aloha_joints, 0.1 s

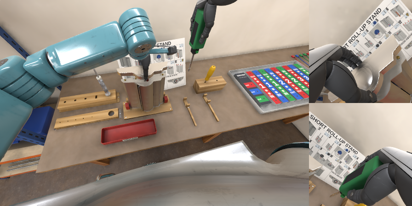R joints -15 137 31 118 97 -50 62, 472 -256 428, 0 0 -100, 100 -4 0, 36, tips 15 20 124, 23 71 126, 6 71 125. L joints 86 3 -77 94 45 -98 80, 488 -65 303, 0 -1 -100, -100 4 0, 64, tips 15 -9 125, 23 -89 125, 6 -89 125. Torso joints 361. Base. Camera 119 -17 624, 53 -13 -84, -24 -97 0
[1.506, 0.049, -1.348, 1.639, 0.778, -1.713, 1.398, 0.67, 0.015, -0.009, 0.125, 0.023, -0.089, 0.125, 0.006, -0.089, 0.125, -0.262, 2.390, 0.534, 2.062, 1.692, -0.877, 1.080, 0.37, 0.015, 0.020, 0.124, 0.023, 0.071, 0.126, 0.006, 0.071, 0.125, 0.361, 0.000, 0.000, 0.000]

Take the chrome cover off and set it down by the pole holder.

[1.517, 0.114, -1.354, 1.704, 0.803, -1.711, 1.407, 0.52, 0.020, -0.061, 0.108, 0.021, -0.061, 0.122, 0.005, -0.061, 0.118, -0.258, 2.392, 0.538, 2.060, 1.698, -0.882, 1.078, 0.22, 0.018, 0.051, 0.115, 0.022, 0.054, 0.121, 0.005, 0.055, 0.120, 0.360, 0.000, 0.000, 0.000]
